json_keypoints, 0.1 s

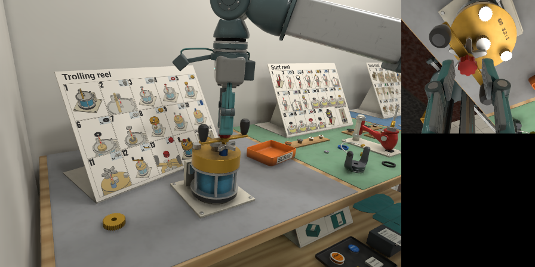R 537 -532 181, 0 0 -100, -49 -87 0, 34. Base. Camera 846 -104 336, -48 -82 -32, -87 50 3
{"arm": {"points": [537.1, -531.7, 300.6, 550.6, -508.1, 180.6, 523.9, -555.3, 180.6]}, "base": [0.0, 0.0, 0.000]}

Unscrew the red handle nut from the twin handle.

{"arm": {"points": [536.6, -531.5, 293.3, 551.3, -508.5, 173.4, 523.1, -554.9, 173.3]}}
